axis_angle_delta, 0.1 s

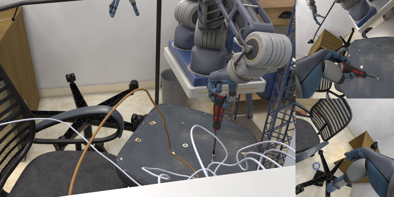R 521 8 951, 0 0 -100, 100 0 0, 81, tips 13 -10 103, 18 89 104, 3 90 105, -11 90 102. L 336 579 871, 2 -4 -100, -34 94 -5, 21, tips 12 -20 104, 19 -53 105, 4 -55 105, -8 -36 47. Camera 651 1224 1289, -16 -84 -51, -98 18 1

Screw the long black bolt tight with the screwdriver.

right position: 0.0 0.0 0.0; rotation: 0.08 -1.00 -0.03 0.1
left position: 0.0 0.0 0.1; rotation: -0.01 0.01 1.00 4.8; gripper: 0.7; thumb: 0.1 -2.2 -0.7; index: -0.1 0.7 -0.2; middle: 0.1 1.5 -0.7; ring: 0.0 0.0 0.0
